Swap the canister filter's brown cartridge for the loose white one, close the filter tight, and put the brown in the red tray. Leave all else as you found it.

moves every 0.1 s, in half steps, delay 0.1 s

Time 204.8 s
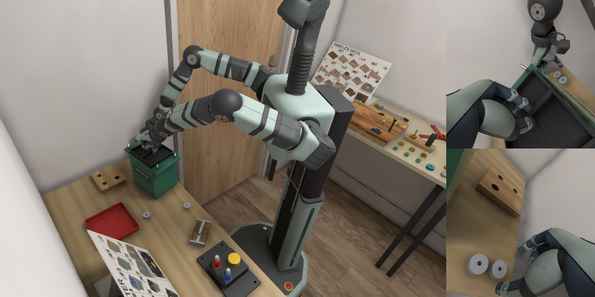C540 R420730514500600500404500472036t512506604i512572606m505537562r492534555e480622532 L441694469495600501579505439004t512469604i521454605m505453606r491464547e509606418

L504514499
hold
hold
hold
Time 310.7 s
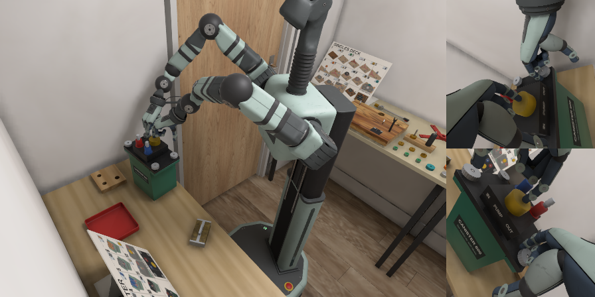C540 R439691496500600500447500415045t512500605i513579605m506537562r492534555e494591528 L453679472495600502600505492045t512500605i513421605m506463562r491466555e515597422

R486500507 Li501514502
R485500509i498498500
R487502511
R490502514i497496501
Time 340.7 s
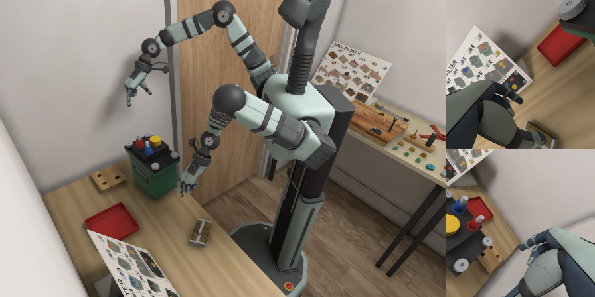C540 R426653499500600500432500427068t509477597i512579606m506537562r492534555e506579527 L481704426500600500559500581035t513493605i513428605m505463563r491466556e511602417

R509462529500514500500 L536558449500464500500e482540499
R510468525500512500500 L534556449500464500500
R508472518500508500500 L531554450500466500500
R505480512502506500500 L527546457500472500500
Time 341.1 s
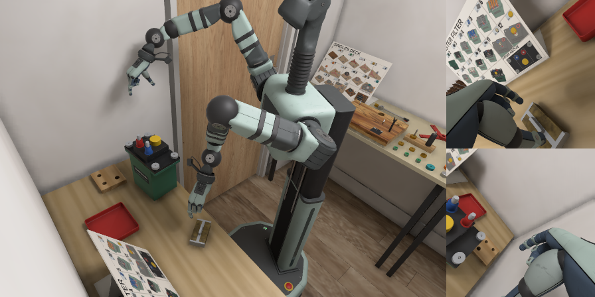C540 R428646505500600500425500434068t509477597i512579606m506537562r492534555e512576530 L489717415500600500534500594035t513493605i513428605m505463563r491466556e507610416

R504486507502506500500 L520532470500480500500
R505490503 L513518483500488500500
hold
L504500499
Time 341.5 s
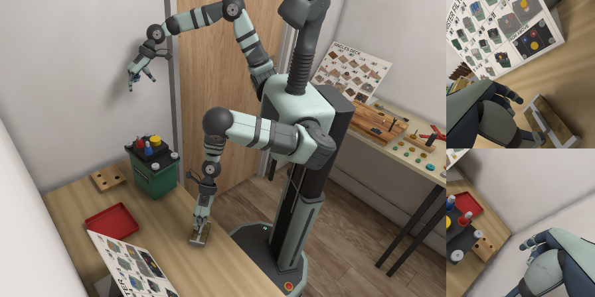C540 R428643507500600501423501436068t509477597i512579606m506537562r492534555e514575530 L492723409500600500521500598035t513493605i513428605m505463563r491466556e505617413

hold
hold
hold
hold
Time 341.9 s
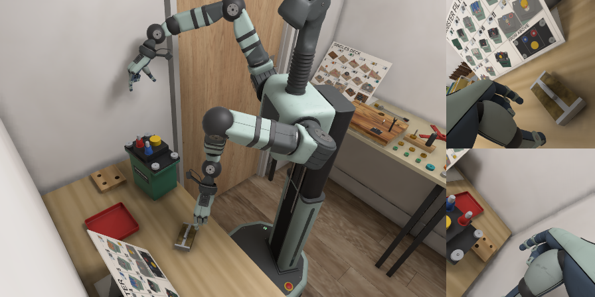C540 R428643507500600501423501436068t509477597i512579606m506537562r492534555e514575530 L492723409500600500522500598035t513493605i513428605m505463563r491466556e505617413

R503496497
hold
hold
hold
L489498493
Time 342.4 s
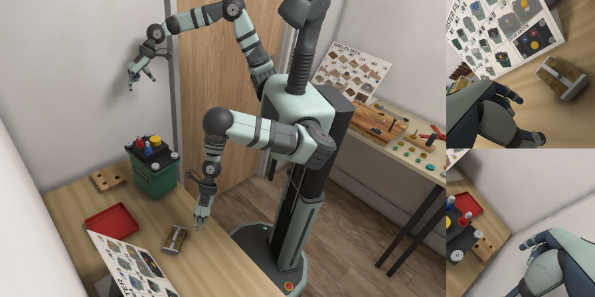C540 R428643507500600501423501436068t509477597i512579606m506537562r492534555e514575530 L492723409500600500522500598035t513493605i513428605m505463563r491466556e505617413

L473498485
L454500476
L439500470
L436498467500502502500
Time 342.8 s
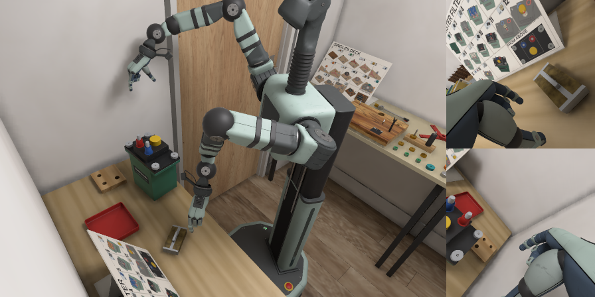C540 R428643507500600501423500436068t509477597i512579606m506537562r492534555e514575530 L486723407500600500522500598035t513493605i513428605m505463563r491466556e505617412

L439498470
L454498478
L471498484
L485498492
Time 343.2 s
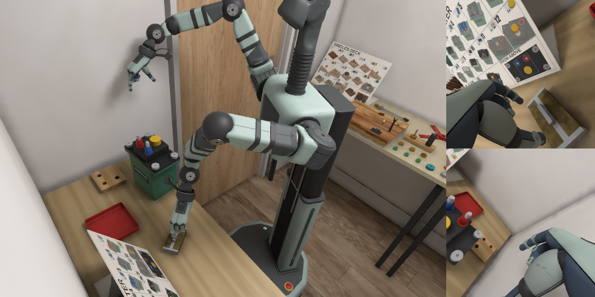C540 R428643507500600501423501436068t509477597i512579606m506537562r492534555e514575530 L472723400500600500522500597035t513493605i513428605m505463563r491466556e505619410

R504498499
hold
L504500499
hold
hold
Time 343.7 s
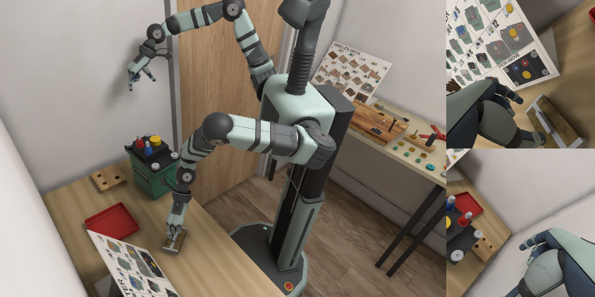C540 R428643507500600501423501436068t509477597i512579606m506537562r492534555e514575530 L470723400500600500523500597035t513493605i513428605m505463563r491466556e505619410

L502510499
L502524499
L502534499
L502540500
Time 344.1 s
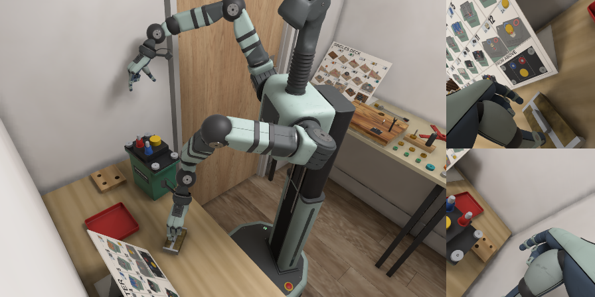C540 R428643507500600501423501436068t509477597i512579606m506537562r492534555e514575530 L470727399500600500523500597035t513493605i513428605m505463563r491466556e504621410

L502534500
L502522499
L502510499500502500500
hold
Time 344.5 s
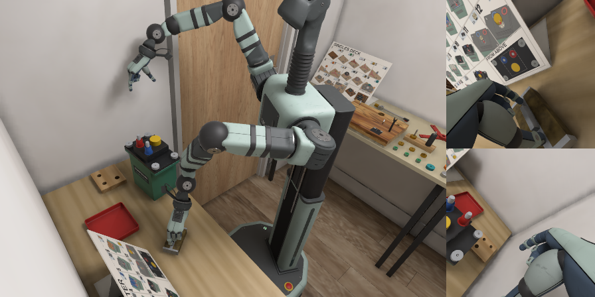C540 R428643507500600501423501436068t509477597i512579606m506537562r492534555e514575530 L470733400500600500523500597035t513493605i513428605m505463563r491466556e503628411

hold
L502500499i500502500
L502500499t500496500i500505500
Lt500493500i500509500
Lt500490500i500505500
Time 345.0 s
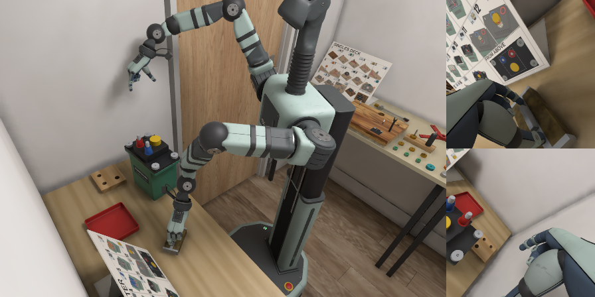C540 R428643507500600501423501436068t509477597i512579606m506537562r492534555e514575530 L470734399500600500524500597032t513491605i513431605m505463563r491466556e503628411

Lt500497500i500505500
Lt500497500i500504500
Lt500499499i500503500
Lt500493499i500506499m500500498r500500498
L502496499t500492499i500507499m500500497
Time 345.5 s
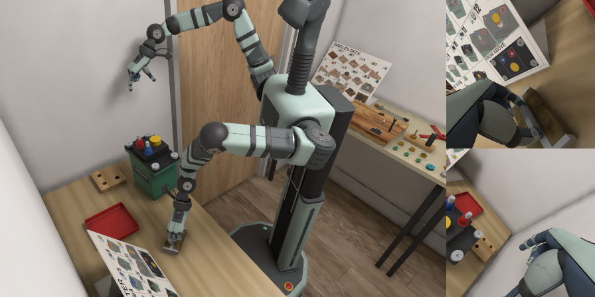C540 R428643507500600501423501436068t509477597i512579606m506537562r492534555e514575530 L470734399500600500524500597024t513486605i513436605m505463563r491466556e503628411

L500480498t500490499i500509499r500500497
L496462501500504500500i501509499m500500497
L478446505500516500500m500500497r500500498
L461438509500528500500r500500498
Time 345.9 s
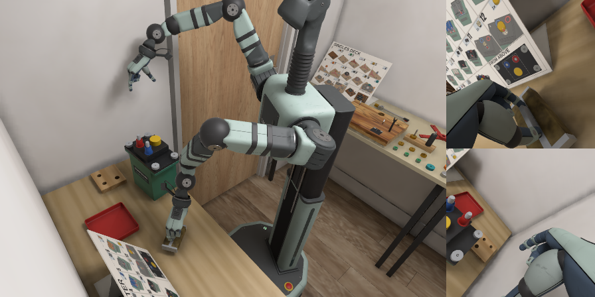C540 R428643507500600501423501436068t509477597i512579606m506537562r492534555e514575530 L469728400500600500526500596022t513485605i512437605m505463559r491466553e503624411

L450434510502534500500i501510498m500500497r500500498
L446434511502536500500
L446436511500536500500m500500497r500500498
L446436511500536500500
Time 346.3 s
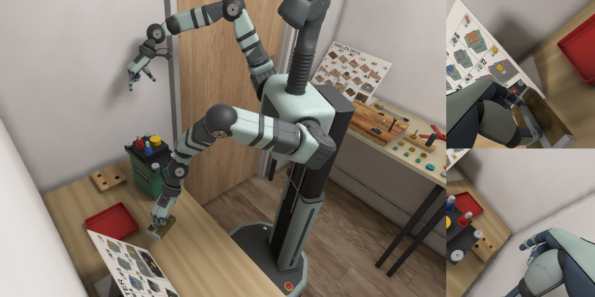C540 R428643507500600501423501436068t509477597i512579606m506537562r492534555e514575530 L457714403500600500550500586022t513485605i513437605m506463556r491466551e507613410

L446434511500536502500
L446436511500538502500m500499498r500499498
L443440512502538500500
L441450514502536500500
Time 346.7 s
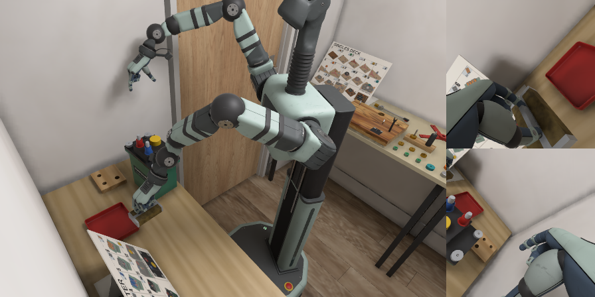C540 R428643507500600501423501436068t509477597i512579606m506537562r492534555e514575530 L444700405500600500573500569023t513485605i512437605m506463553r491465549e510605410

L433466514500536500500
L426482516500536500500i501509499r500499499
L421494517502536500500
L419498519501536502500
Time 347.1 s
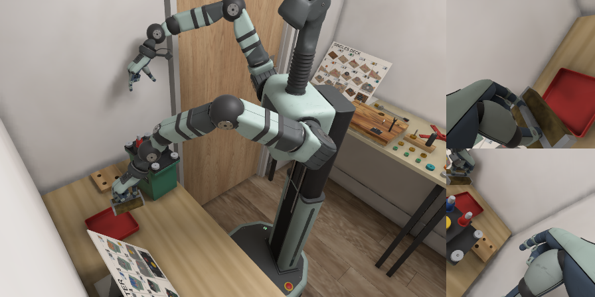C540 R428643507500600501423501436068t509477597i512579606m506537562r492534555e514575530 L428694409501600500589499546023t513485605i512437605m506462553r491464547e510606410

L424500516500536502500
L430500515500532500500
L448498512502524500500
L467496508501516502500
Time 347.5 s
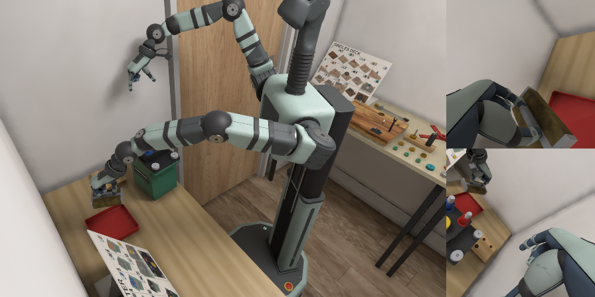C540 R428643507500600501423501436068t509477597i512579606m506537562r492534555e514574530 L410694413501600500598499520023t513485605i512437606m506462553r491464547e503624414

L485496502501508502500
L500498500
L507498498500500502500
hold
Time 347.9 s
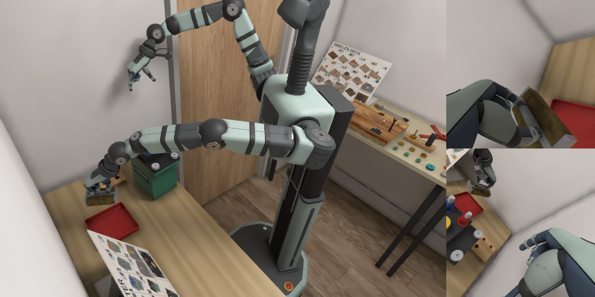C540 R428643507500600501423501436068t509477597i512579606m506537562r492534555e515574530 L408694414501600501599499516023t513485605i512437606m506462553r491464547e503628415

hold
hold
hold
L507498498
hold
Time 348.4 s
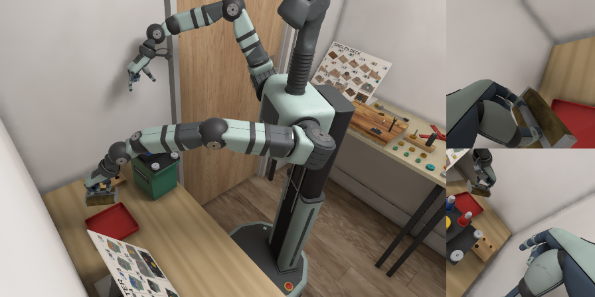C540 R428643507500600501423501436068t509477597i512579606m506537562r492534555e514574530 L408694414500600500599500516023t513485605i512437606m506462553r491464547e503627414

L507496498
hold
hold
hold
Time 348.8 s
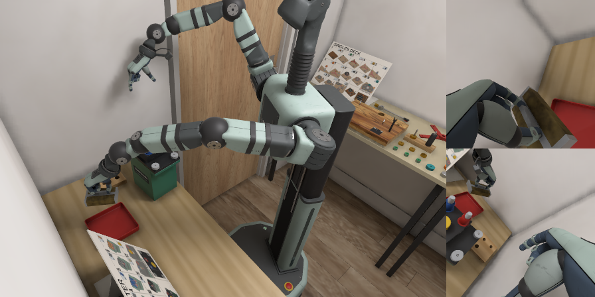C540 R428643507500600501423501436068t509477597i512579606m506537562r492534555e514574530 L408694414500600500599500517023t513485605i512437606m506462553r491464547e503626414

R504502499 L507502498
R504512499e494518500 L507512498e498524500
R502528499e494534500 L504526499e498542501
R502540499e492544500 L504540499e498552501
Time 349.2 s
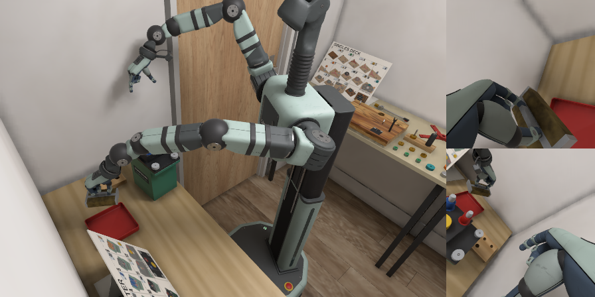C540 R428646507500600501423500436068t509477597i512579606m506537562r492534555e514576530 L408696414500600500599500517023t513485605i512437606m506462553r491464547e503628414

R502550499e490546498 L504550499e498556501
R502548499e492546498 L504548499e498556501
R505540497e494544499 L504538499e500550502
R505534497e496542499 L506534500e500548502
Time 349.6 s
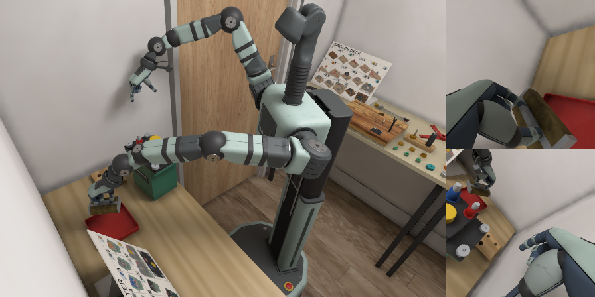C540 R428656507500600501423501436068t509477597i512579606m506537562r492534555e514585530 L408707414500600500599500517023t513485605i512437606m506462553r491464547e503638414

R504536499e494544499 L506536500e500548502
R504536499e494544499 L505538497e500550502
R502538499e494544499 L504538499e500550502
R502538499e494544499 L504536499e500548502
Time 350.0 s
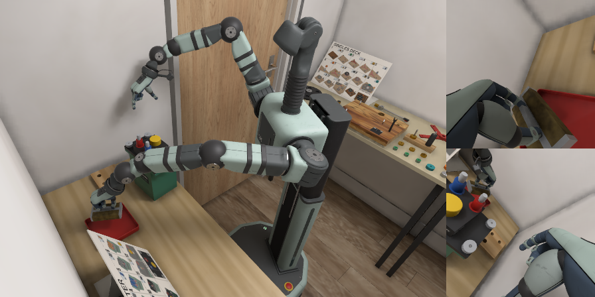C540 R428666507500600501423500436068t509477597i512579606m506537562r492534555e514596530 L408717414500600500599500516023t513485605i512437606m506462553r491464547e503649414

R502532499e496544499 L505530497e500544500
R504516499e498534500 L506516500e500532500
Le500516500
hold
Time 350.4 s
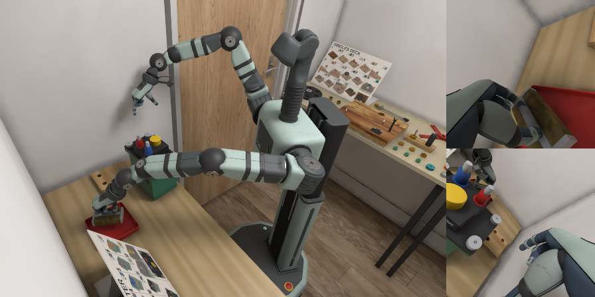C540 R428671507500600500423501436068t509477597i512579606m506537562r492534555e514602530 L408721414500600500599500516023t513485605i512437606m506462553r491464547e503654414

L505500497
hold
hold
L506512500
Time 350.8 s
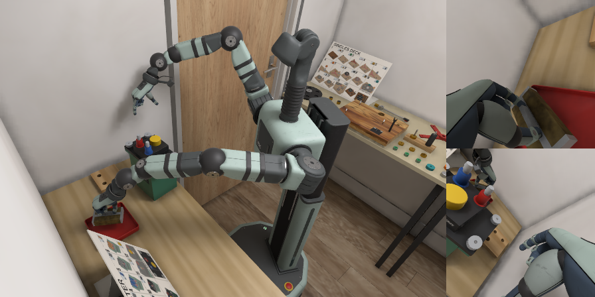C540 R428671507500600501423501436068t509477597i512579606m506537562r492534555e515602530 L408721414500600500599500517023t513485605i512437606m506462553r491464547e503654414

L510526501
L508538500
L507542498
L504538499
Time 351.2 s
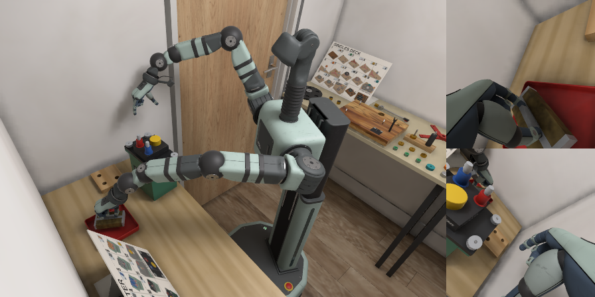C540 R428671507500600501423500436068t509477597i512579606m506537562r492534555e515602530 L409728414500600500599500517023t513485605i512437606m506462553r491464547e503657414

L504524499
L506512500
hold
hold
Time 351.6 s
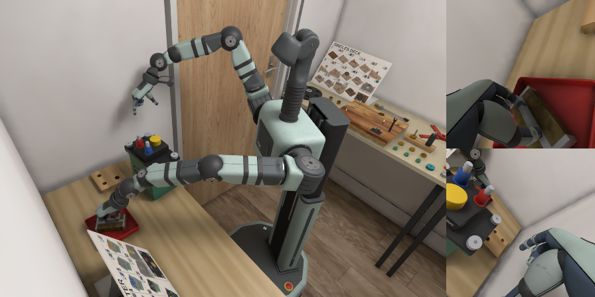C540 R428671507500600501423500436068t509477597i512579606m506537562r492534555e514602530 L409732414500600500599500516023t512485605i512437606m506462553r491464547e502661414

R501500496
Lt501493499i501507499
Lt500497500i500502500
Lt500501500i500499500
hold
Lt500501500i500499500
Lt500501500i500499500
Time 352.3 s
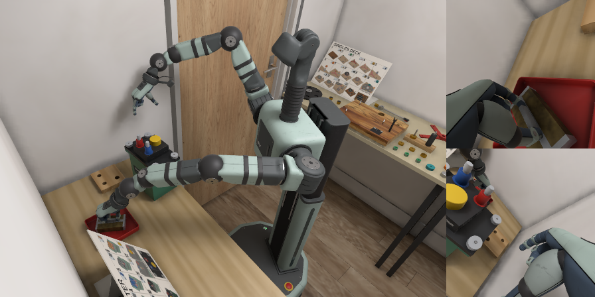C540 R428671507500600501423501436068t509477597i512579606m506537562r492534555e514602530 L409733414500600500599500516026t512487605i512436605m506462553r491464547e502662414

Lt500503500i500496500
Lt500507500i500492500m500501503r500501502
Lt500509499i500489499m500500505r500502505
Lt500509499i500490499m500500506r500502506
Li500493499m500500505r500501505
L504500499t501500500m500500504r500500504
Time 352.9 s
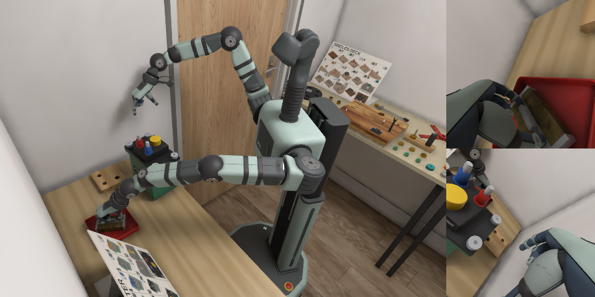C540 R428671507500600501423501436068t509477597i512579606m506537562r492534555e514602530 L409733414500600500599500516039t512496604i512426605m506463558r491466552e502662414

L504498499t500497500m500501504
L504484499i500500501
L504468499i500504501
L505454497t500494501i500510501m500500499r500500499
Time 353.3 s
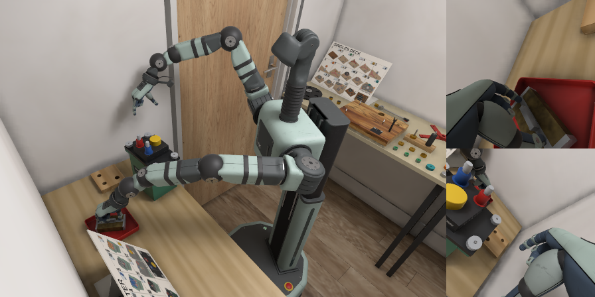C540 R428671507500600501423501436068t509477597i512579606m506537562r492534555e514602530 L409731414500600500599500516038t512494604i512424605m506464562r491466555e502661414

L505446497t500499500i500502500m500499500r500500501
L504436499t500498500i500501500
L504426499t500502500i500498500m500500501r500500501
L505416497
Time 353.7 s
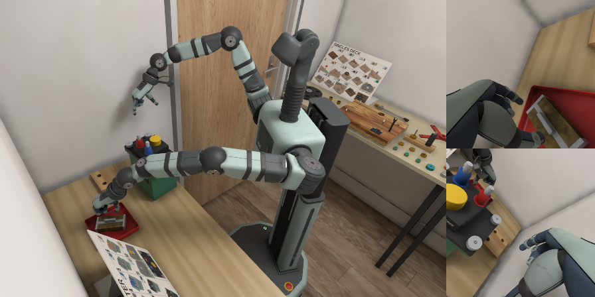C540 R428671507500600501423501436068t509477597i512579606m506537562r492534555e514602530 L409718414500600500599500517033t512492604i512428605m505463562r491466556e503652414

L505410497
L504414499
L504424501
L504442499
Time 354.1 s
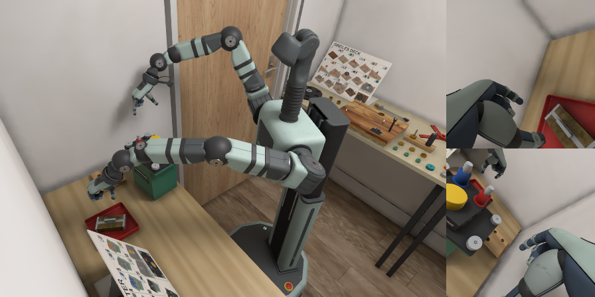C540 R428671507500600501423501436068t509477597i512579606m506537562r492534555e514602530 L409700414500600500599500517035t512493605i512428605m506463563r491466556e506643414

L505462497
L505482497
hold
L504498499
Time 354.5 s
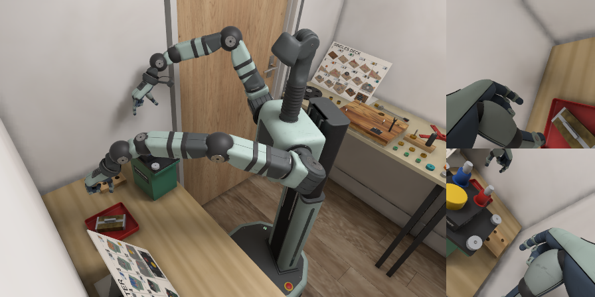C540 R428671507500600501423501436068t509477597i512579606m506537562r492534555e514602530 L409693414500600500599500517035t512493605i512428605m506463563r491466556e506640415

hold
hold
hold
hold
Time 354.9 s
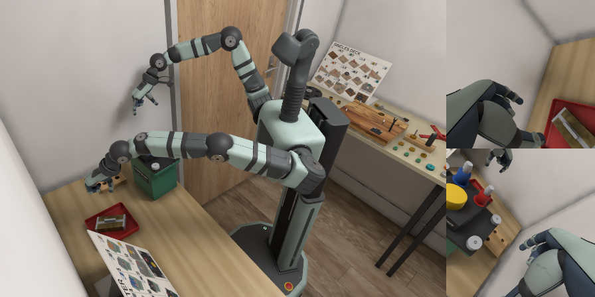C540 R428671507500600501423501436068t509477597i512579606m506537562r492534555e514602530 L409693414500600500599500517035t512493605i512428605m506463563r491466556e506640415

hold
hold
hold
hold
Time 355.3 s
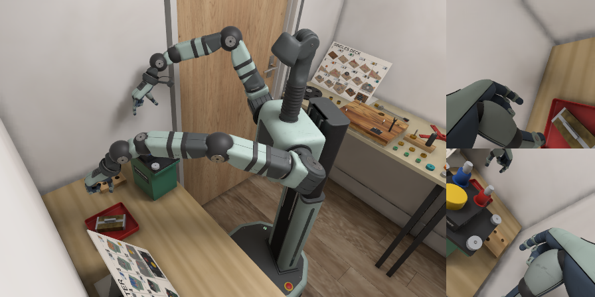C540 R428671507500600501423501436068t509477597i512579606m506537562r492534555e514602530 L409693414500600500599500517035t512493605i512428605m506463563r491466556e506640415

done
